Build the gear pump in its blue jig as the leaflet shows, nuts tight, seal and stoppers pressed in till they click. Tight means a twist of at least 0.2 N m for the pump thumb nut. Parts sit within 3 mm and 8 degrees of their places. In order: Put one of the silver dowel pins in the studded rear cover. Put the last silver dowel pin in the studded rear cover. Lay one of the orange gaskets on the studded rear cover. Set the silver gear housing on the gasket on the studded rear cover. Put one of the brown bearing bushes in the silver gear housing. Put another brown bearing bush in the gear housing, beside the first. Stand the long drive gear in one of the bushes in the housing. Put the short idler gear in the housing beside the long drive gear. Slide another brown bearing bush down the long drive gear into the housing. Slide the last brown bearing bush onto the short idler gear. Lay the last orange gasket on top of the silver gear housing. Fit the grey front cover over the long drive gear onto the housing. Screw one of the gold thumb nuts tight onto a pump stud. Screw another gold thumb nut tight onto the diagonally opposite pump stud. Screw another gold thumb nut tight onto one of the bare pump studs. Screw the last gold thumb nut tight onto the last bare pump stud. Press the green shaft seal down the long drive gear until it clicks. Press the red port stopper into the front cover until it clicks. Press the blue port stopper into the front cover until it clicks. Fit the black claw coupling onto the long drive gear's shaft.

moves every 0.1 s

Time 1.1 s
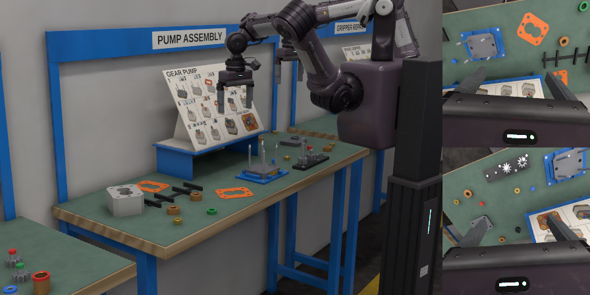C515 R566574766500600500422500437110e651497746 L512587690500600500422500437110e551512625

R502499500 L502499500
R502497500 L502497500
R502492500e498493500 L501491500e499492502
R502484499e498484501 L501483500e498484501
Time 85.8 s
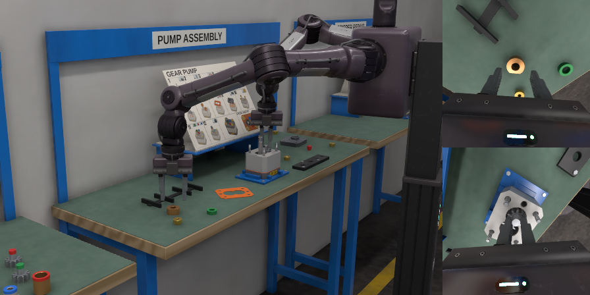C515 R541626717500600500600500492015e585523768 L466640622500600500600500502052e533539606

R501504501
R502504500
R502505500
hold
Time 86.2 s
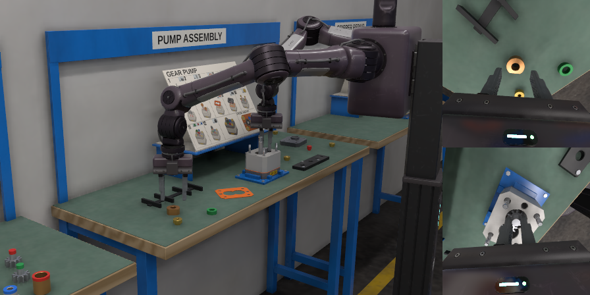C515 R541628717500600500600500492015e585525768 L466640622500600500600500502052e533539606

R502501501
hold
hold
hold
R501499500501500500510
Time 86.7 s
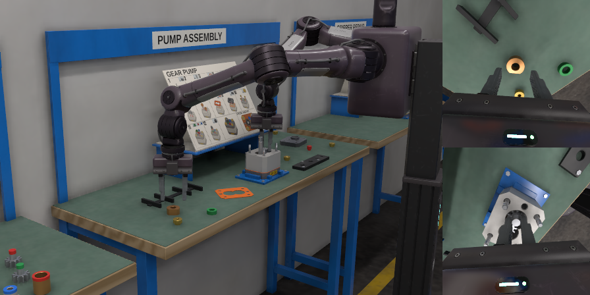C515 R541628717500600500600500492015e585525768 L466640622500600500600500502052e533539606

R501499500501500500508
hold
hold
hold
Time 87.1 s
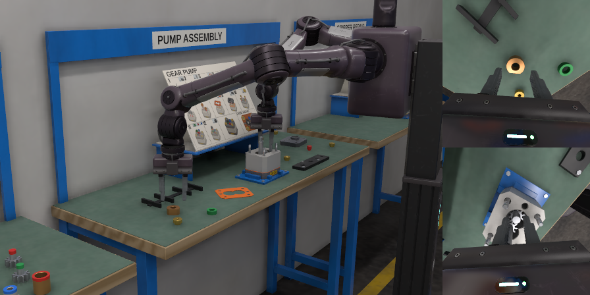C515 R541628717500600501600500492023e584525767 L466640622500600500600500502052e533539606

R502499501
hold
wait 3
L501509501500501500500
L500518502
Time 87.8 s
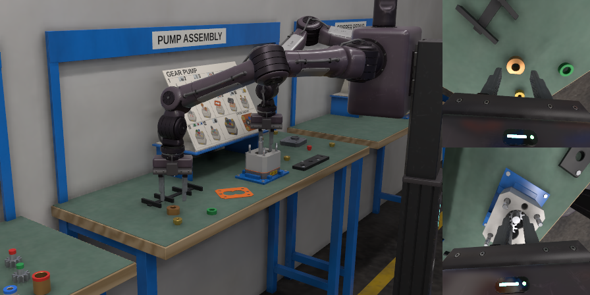C515 R541628717500600501600500492023e584525767 L466642623500600500600500501052e533540607

L501519502500501501500
L501513502
L502506500
L502501500500500500500
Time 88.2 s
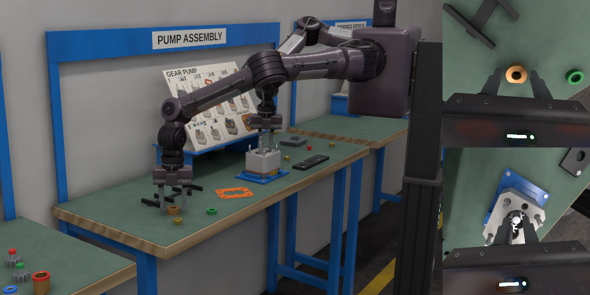C515 R541628717500600501600500492023e584525767 L465648623499600500600501500052e532543609

hold
L502498501500500500470
L502498501
hold
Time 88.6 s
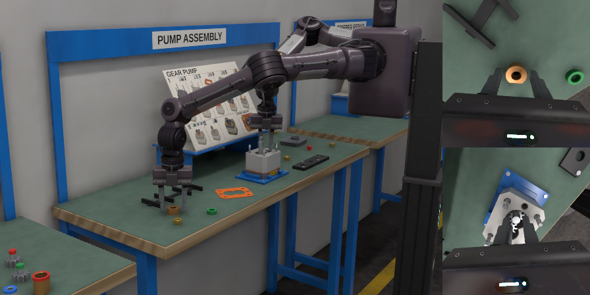C515 R541628717500600500600500492023e584525767 L465648623500600500600500500049e532543609

hold
hold
hold
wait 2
R502487502e503490501 L503488502500497500500
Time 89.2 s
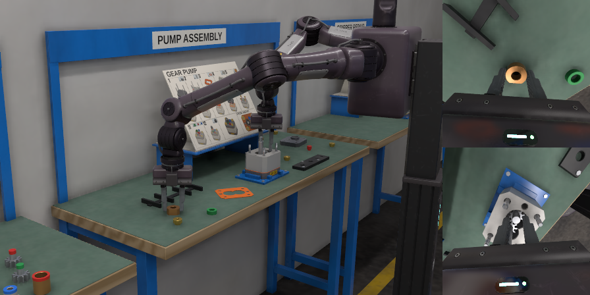C515 R541628717500600500600500492023e584525767 L466648623500600500600500501038e532543609

R503474507 L506478506500492500500
R507472522 L514470516500484501500
R512479538 L523468525500476500500
R514488547 L526468532500473500500
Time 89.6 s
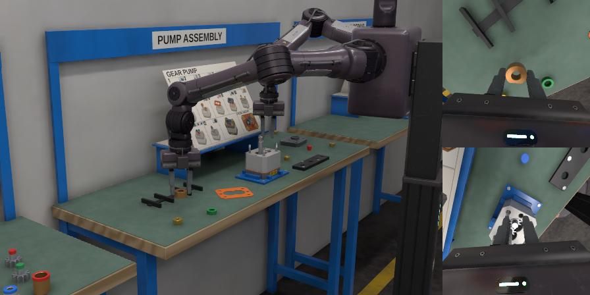C515 R544617728500600501600500492023e590518775 L472636631499600500596501529038e535539603

R514495551500501500500e523493532 L527470534500472500500
R513499551499505500500e524496530 L526471533500471499500
R513500550499511500507e526500530 L526471532501471499500e501490500
R513500549498519500500e529504531 L527471533500471500500e500485503
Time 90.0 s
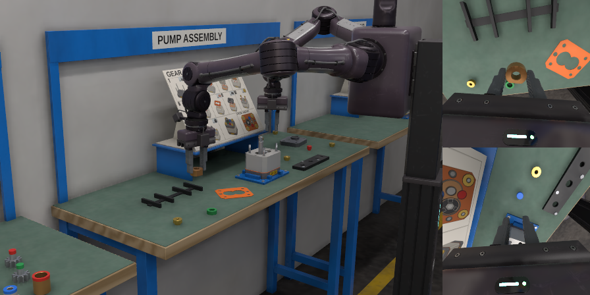C515 R550617750500600499598500480023e603516790 L483623645500600500575500566038e538535599

R513499550498527501513e531506530 L528471533500471500500e498482506
R514499551498530501500 L528471534500471500500e497481509
R513501550498530501518 L528471534500471500500e497479511
R508504550498530501500 L528473534501471500500e496477516
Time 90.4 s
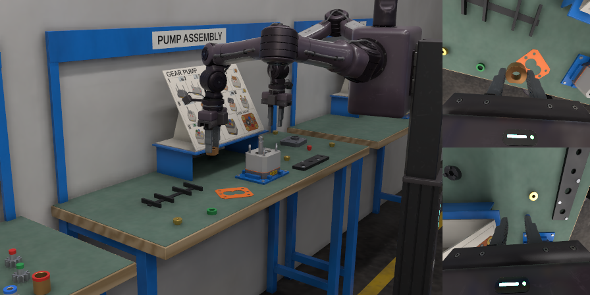C515 R555618772497600496579500439037e618519803 L495611660499600500540501592038e538527601

R502508551498530502517 L528476535501471499500e496478516
R497513550498530502500 L529483537500471499500e494480520
R495517548499530502505 L531490539500471500500e492483525
R493517548499530502500 L532495540500471500500e491489526
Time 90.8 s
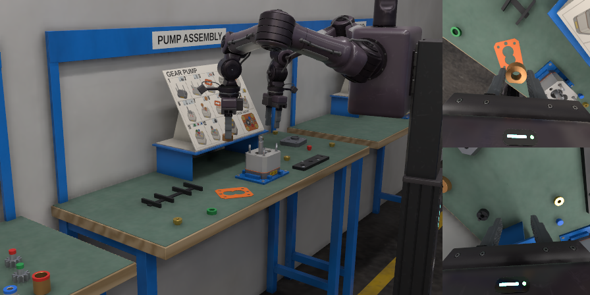C515 R554624794492600496544500410052e627525808 L508605676499600499497501600038e536518608

R492517548499530503500 L533498540501471500500e491490529
R492517548500530503500 L532501539501471500500e492488532
R492517548500530503500 L532502539501471500500
R492517548500529503500 L532503538500471499500
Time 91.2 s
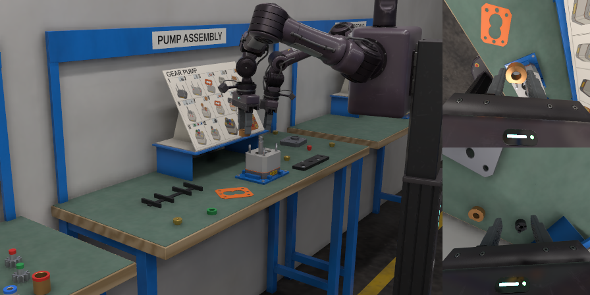C515 R550632816487599499499499400052e628531810 L522606693499600500455500589038e533514621

R492517547501529503500 L531505537500472499500
R493515544502527503500 L527505534501475500500e494500536
R494513538501524503500 L523504529501478500500e499493533
R495509529501519502500 L518502521501483500500e500496526
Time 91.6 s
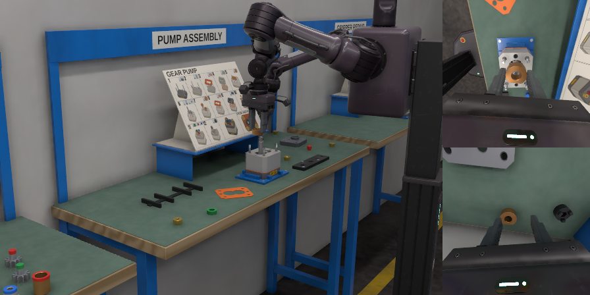C515 R547639835485599506461499408052e624538809 L534608708500600500426500568038e530513637

R497507521501514501500 L514501514500488500500e499500519
R498502510501508501500 L507500506e499501511
R500500502 L502500500501498500500e500501504
hold
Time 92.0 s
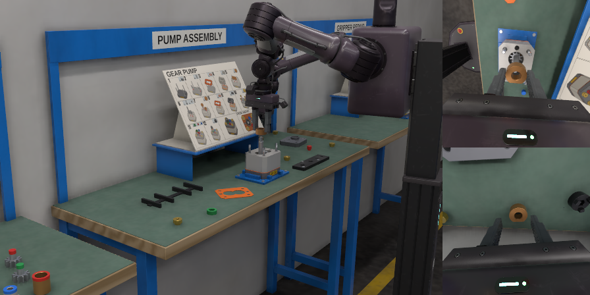C515 R546640839485598508452500412052e621541808 L536609711500600500421500561038e530513641

hold
hold
hold
L501499499
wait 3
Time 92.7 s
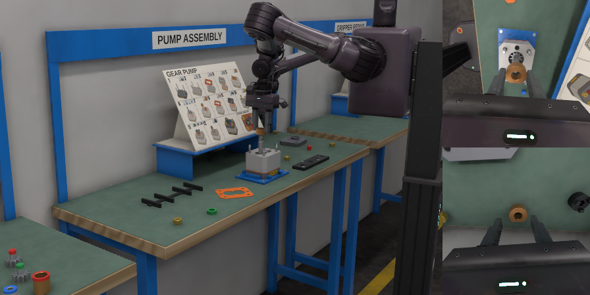C515 R546640839485598508452500412052e621541808 L536609711500600500421499562038e530513641

hold
R501498498 L500499498
R500498497 L499500497
R500498497
L500499498
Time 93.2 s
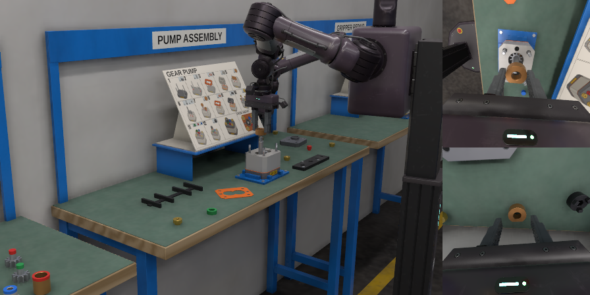C515 R546640839485598508452500412052e621541808 L536609710500600500421499562038e530513640

hold
hold
L502503500
L502507501
L502508500
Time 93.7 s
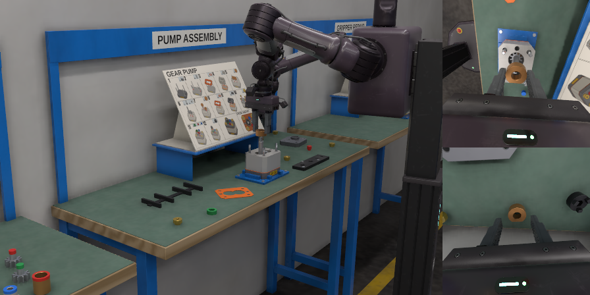C515 R546640839485598508452500412052e621541808 L536611711500600500421499562038e530514641

L501507499
L501507498
L501508498
L501507498
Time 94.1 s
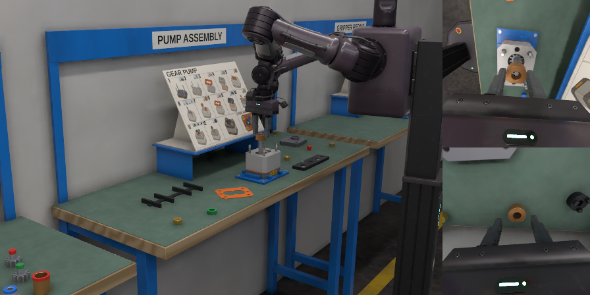C515 R546640839485598508452500412052e621541808 L536614711500600500421500562038e529516642

L501506499
L501507499
L501509499499500500500
L500512498
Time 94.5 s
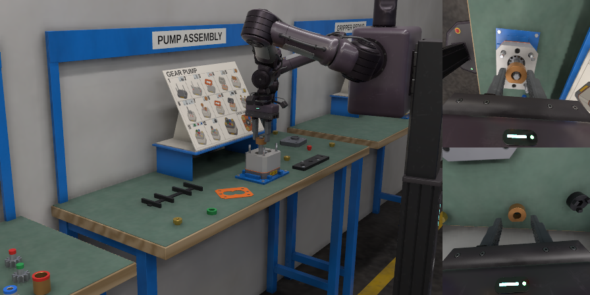C515 R546640839485598508452500412052e621541808 L536618711500600500421500562038e529518644

L500515498
L501515498
L501513499
L501510499
